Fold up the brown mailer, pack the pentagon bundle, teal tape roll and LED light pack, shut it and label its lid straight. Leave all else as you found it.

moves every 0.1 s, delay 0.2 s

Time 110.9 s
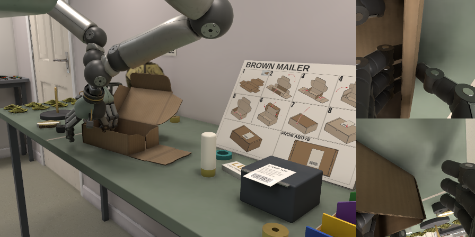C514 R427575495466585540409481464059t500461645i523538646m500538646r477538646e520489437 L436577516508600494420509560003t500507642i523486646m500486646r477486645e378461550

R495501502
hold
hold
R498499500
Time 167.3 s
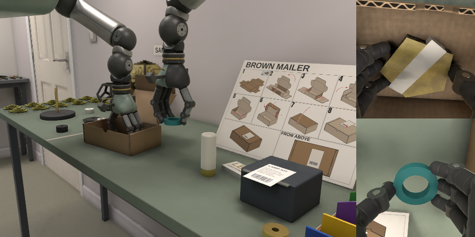C514 R500553464500600500422500562046t500468645i523525646m500531647r477526646e543450414 L457579495500600500421500561076t500547645i523463647m500453646r477461647e408470535

R498499501 L498499500
hold
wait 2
Lt500497500m500505500
Lt500499500m500502500
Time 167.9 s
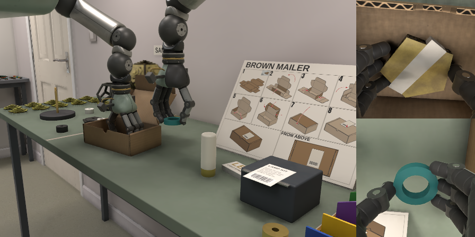C514 R500553464500600500422500562046t500468645i523525646m500531647r477526646e543450415 L457579496500600500421500561076t500547645i523463647m500453646r477461647e408470535

Lt500501500m500499500
Li500499500r500499500
Lt500501500i500498500m500499500r500498500
Lt500501500m500499500
Lt500504500i500496500m500497500r500496500
Lt500507500i500491500m500494500r500491500
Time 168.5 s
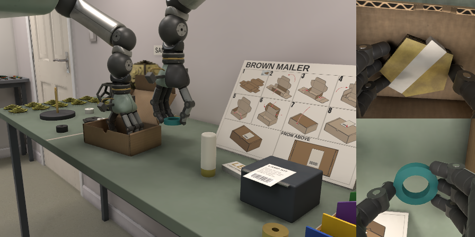C514 R500553464500600500422500562046t500468645i523525646m500531647r477526646e543450415 L457579496500600500421500561079t500549645i523462647m500452646r477460647e408470535

Lt500510500i500485500m500491500r500486500
Lt500511500i500483500m500489500r500485500
Lt500513500i500484500m500489500r500486500
Lt500512500i500486500m500489500r500487500
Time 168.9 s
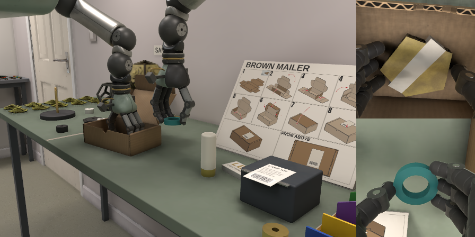C514 R500553464500600500422500562046t500468645i523525646m500531647r477526646e543450415 L457579496500600500421500561090t500554645i523454647m500446647r477452647e408470535

Lt500510500i500488499m500490500r500488499
Lt500510500i500489500m500492500r500488499
Lt500506500i500491500m500494500r500490499
Lt500506500i500494500m500496500r500494500
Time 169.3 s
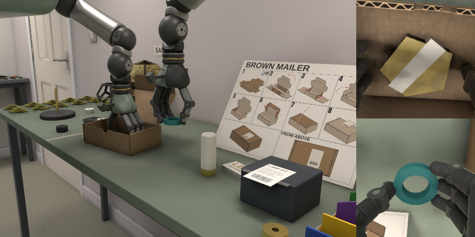C514 R500553464500600500422500562046t500468645i523525646m500531647r477526646e543450415 L457579496500600500421500561117t500567645i523435647m500432647r477436647e408470535

hold
hold
L498498500
hold
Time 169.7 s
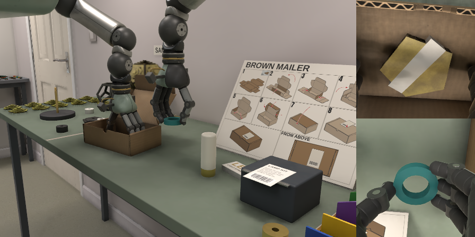C514 R500553464500600500422500562046t500468645i523525646m500531647r477526646e543450415 L457579496500600500421500561126t500575645i523426647m500426646r477426646e408470535

L499497500
L499489499
R498499500 L499477499
R494499503 L498462500
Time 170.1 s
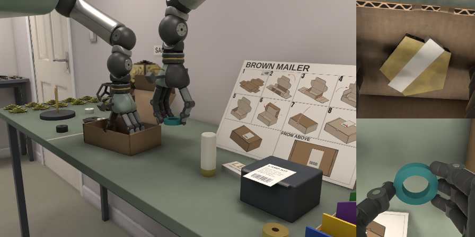C514 R500553464500600500422500562046t500468645i523525646m500531647r477526646e543450415 L457579496500600500421500561126t500576645i523426646m500426646r477426647e408469535

R488499509 L496452502
R478500517 L486457508499500499500
R470500523 L474470516498500498500e469478522
R466500526 L463482524497500497500
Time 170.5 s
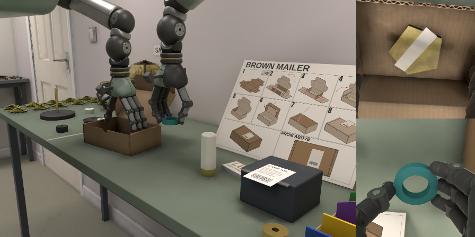C514 R498553466500600500422500562046t500468645i523525646m500531647r477526646e543450418 L457564496500600500421500561126t500576645i523426646m500426646r477426647e406461539

R465500528 L455489529496500496500
R466501527e480504542 L453493530496500496500
R465500526e477495544 L453493530497500496500
R466500526e474492543 L454492529497500496500
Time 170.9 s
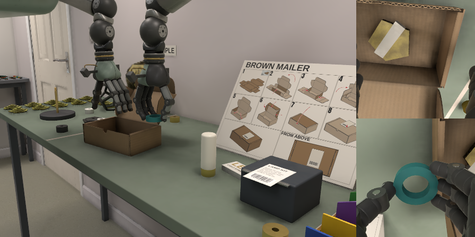C514 R484554477500600499422501562046t500468645i523525646m500531647r477526646e536453436 L443554505505600496421506561126t500576645i523426646m500426646r477426647e386454549

R467500526e473498538 L456492529497500496500
R467502525e473503533 L464494523497500497500
R469504524 L475496515498500498500
R476511519 L488497507
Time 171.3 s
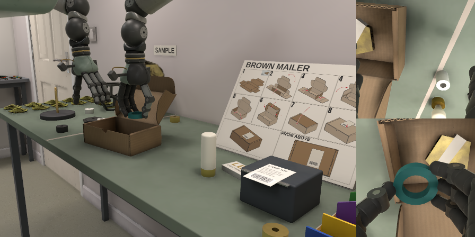C514 R469554489500600499422501562046t500468645i523525646m500531647r477526646e525452454 L423551518512599491422515561126t500576645i523426646m500426646r477426647e354450553

R484521512
R494529505
R499532500
R500527498
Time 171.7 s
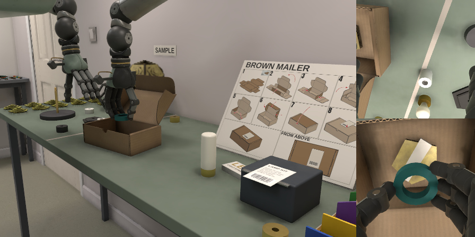C514 R458560498501600499422501562046t500468645i523525646m500531647r477526646e515456464 L415550523514598489422517560126t500576645i523426646m500426646r477426647e343449552

R500519498e497517497
R500513499
R500510498
R501507498
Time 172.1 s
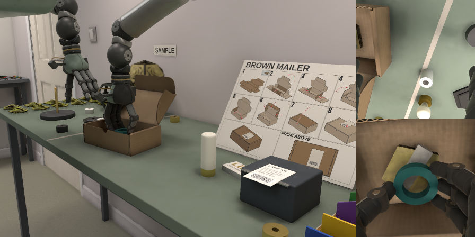C514 R458571499500600499422501562046t500468645i523525646m500531647r477526646e512465464 L416550522513599489422517560126t500576645i523426646m500426646r477426647e343449552

R501504498
R500501499
R500500499
hold
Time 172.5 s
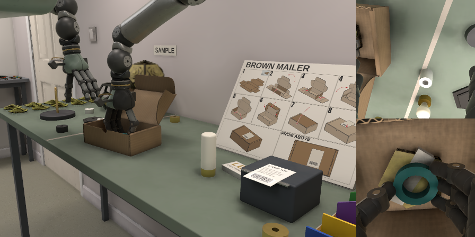C514 R458575498500600500422500562046t500468645i523525646m500531647r477526646e512467463 L416550522513599489422517560126t500576645i523426646m500426646r477426647e343449552

hold
hold
hold
L501499498
L502499498
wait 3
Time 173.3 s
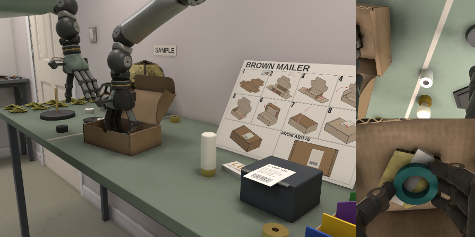C514 R458575498500600500422500562046t500468645i523525646m500531647r477526646e512467463 L416550522513599489422517560126t500576645i523426646m500426646r477426647e343449552

R500499499t500502500m500497500
R500498499t500501500m500499500
R500498499t500499500i500501500m500501500r500501500
R500495499
R500484499t500499500i500502500m500501500r500502500
R501472498t500498500i500502500m500501500r500502500
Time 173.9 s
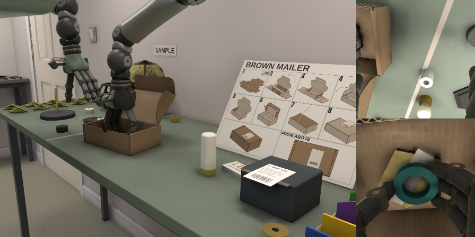C514 R458575498500600500422500562048t500467645i523525646m500533647r477526646e512467463 L416550522513599489422517560126t500576645i523426646m500426646r477426647e343449552

R502460497t500495500i500506500m500505500r500506500
R505454494t500492499i500512500m500507499r500511500e511464500
R517464482500503500500t500489499i500515500m500510499r500514500e520462490
R529479470500507500500t500488500i500515500m500511499r500514500e529476475
